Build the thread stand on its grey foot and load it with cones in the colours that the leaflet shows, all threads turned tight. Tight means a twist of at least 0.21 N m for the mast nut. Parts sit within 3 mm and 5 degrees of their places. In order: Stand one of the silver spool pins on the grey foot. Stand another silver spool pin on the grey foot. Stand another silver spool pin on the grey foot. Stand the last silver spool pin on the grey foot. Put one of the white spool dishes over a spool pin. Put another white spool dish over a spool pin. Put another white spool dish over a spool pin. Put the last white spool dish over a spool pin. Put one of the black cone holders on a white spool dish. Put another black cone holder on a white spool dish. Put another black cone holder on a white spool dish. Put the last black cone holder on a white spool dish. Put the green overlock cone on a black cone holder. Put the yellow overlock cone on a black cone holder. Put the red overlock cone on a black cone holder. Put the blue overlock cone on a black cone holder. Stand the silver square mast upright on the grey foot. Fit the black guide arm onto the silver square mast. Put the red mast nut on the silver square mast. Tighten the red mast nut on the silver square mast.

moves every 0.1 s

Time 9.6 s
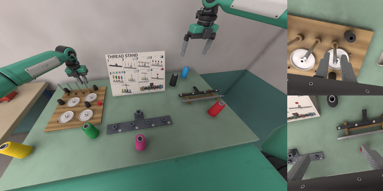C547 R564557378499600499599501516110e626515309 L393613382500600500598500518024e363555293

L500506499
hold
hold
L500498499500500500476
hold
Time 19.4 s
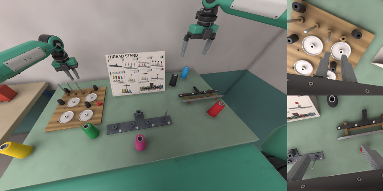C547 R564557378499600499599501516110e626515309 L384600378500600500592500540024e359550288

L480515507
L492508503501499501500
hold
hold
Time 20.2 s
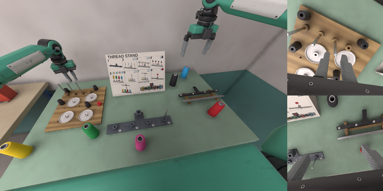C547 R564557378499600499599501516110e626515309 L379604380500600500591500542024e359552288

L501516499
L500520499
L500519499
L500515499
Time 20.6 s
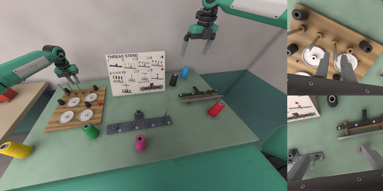C547 R564557378499600499599501516110e626515309 L379612380500600500591500542024e359555288

L500509499e501502503
L500504498
hold
hold
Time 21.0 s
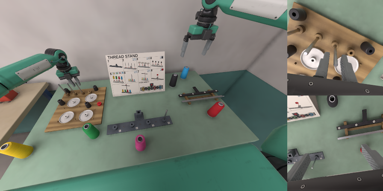C547 R564558378499600499599501516110e626515309 L379615380500600500591500542024e359556288

L500499499500500500476
hold
hold
hold
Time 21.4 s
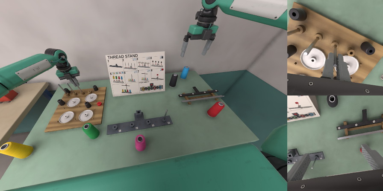C547 R564558378499600499599501516110e626515309 L379615380500600500591500542007e359556288

hold
hold
L501486499
L502474498
L511469494
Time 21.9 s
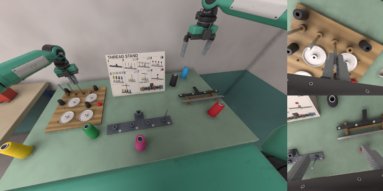C547 R564558378500600499599501516110e626515309 L380609379500600500591500542007e359554288

L523473488500502500500
L537479482500503500500
L546484477500503500500
L551489474499503500500
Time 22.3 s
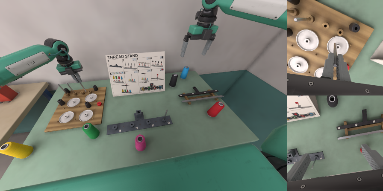C547 R564558378499600499599501516110e626515309 L393602373499600501592500539007e358551286

L552492474499503500500e504493504
L554494474500503499500
L554495474500503499500
L554495474499503500500
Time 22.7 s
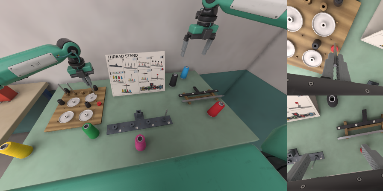C547 R564557378499600499599501516110e626515310 L418598362499600501594501535007e359548288

L553496474499503500500
L553497474500503500500
L552498474500503499500
L553499473500503499500
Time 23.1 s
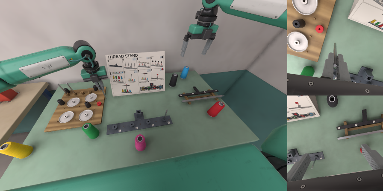C547 R564557378499600499599501516110e626515310 L437598353499600501595501531007e365547294

L552500474500503500500e524495522
L552500474500503500500
L552500474500503500500
L552501473499503499500
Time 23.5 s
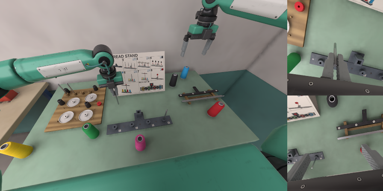C547 R564558378499600499599501516110e626515310 L461598341498600501596502527007e375545304

L551501474499503499500
L552503473500503500500
L552504473500503500500
L552505474500503500500e544499522
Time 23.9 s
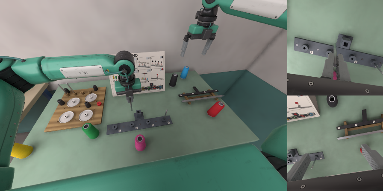C547 R564558378499600499599501516110e626515310 L480599332498600501597502523007e390545314

L551506474500504499500e547499520
L548510476e545502517
L543515478500503500500
L530519484
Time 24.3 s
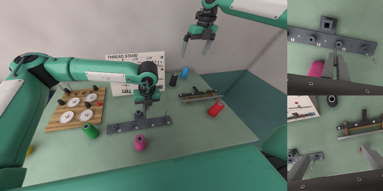C547 R564558378499600499599501516110e625515310 L503605321497600501598502518007e409545321

L515518491
L504511496
hold
hold
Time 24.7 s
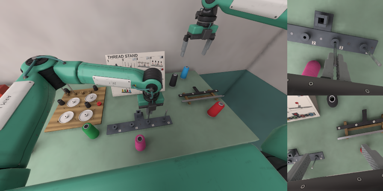C547 R563558378499600499599501516110e625515310 L505609320498600501598502518007e414548323

hold
L499504500500500499500
L498509500
L498511499
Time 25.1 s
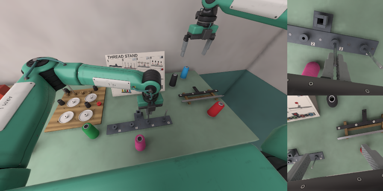C547 R563558378499600499599501516110e625515310 L505612320499600500598501518007e413550323

L499510499
L500510499
L499509499
L499505499
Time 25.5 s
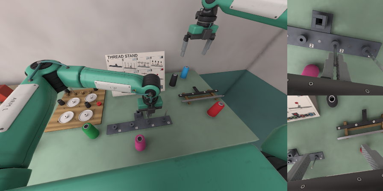C547 R563558378499600499599501516110e625515310 L505616320499600501598501518007e413552323

hold
hold
L499501499500500500517
hold
hold
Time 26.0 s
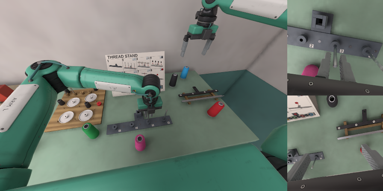C547 R564558378499600499599501516110e625515310 L505616320499600500598501518019e413553323

hold
L500491498
L500479498
L496466500
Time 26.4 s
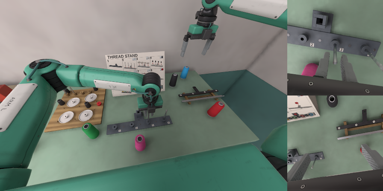C547 R563558378499600499599501516110e625515310 L505613320499600500598501518024e413551323

L488457504500499500500
L477457508500498500500
L463465514500498500500
L453474518500497500500
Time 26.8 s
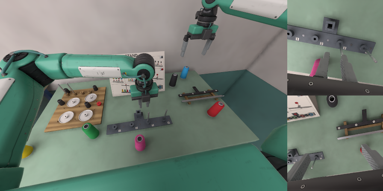C547 R563558378499600499599501516110e625515310 L498598323499600501598501519024e403542319

L449482520500497500500
L448486521500497500500
L447490521500497500500e458500477
L445492522e459500475
